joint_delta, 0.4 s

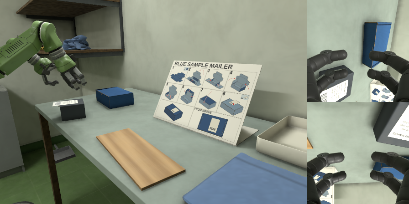R joints -1 -49 90 85 43 -124 -45, 466 -191 970, 43 0 -91, 0 100 0, 42, tips 19 -29 131, 18 29 131, -18 29 131, -18 -29 131. L joints -19 -57 74 103 142 92 -15, 466 110 968, 69 -5 -72, 72 -6 70, 33, tips 18 25 130, 18 -25 131, -18 -25 130, -18 25 131. Torso joints 680. Base. Camera 187 -1100 1141, 58 77 -27, 79 -61 -2

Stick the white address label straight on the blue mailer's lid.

R500500500501500500500501t500500500i500500500m500500500r500500500 L295466439546402487651501i500499499m500500500r500500499 B500500500
